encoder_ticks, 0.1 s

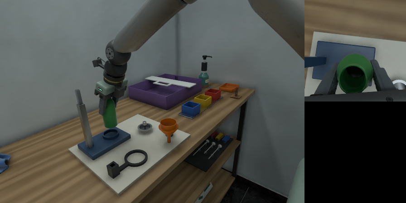R joints -15 39 -4 86 4 32 -3, 699 138 146, 39 8 -92, 20 -98 0, 51. Torso joints 500. Base. Camera 146 463 418, 65 -66 -38, -73 -68 -6
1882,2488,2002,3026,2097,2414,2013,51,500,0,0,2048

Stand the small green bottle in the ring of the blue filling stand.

1876,2504,2003,3020,2097,2402,2016,45,500,0,0,2048
